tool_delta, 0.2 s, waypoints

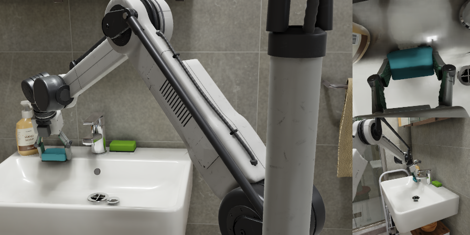R -386 478 1334, 3 94 35, 100 1 -10, 73. Base. Camera 1361, 0 26 97, 100 1 0

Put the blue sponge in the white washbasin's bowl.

R459500490500499500499 B500500500
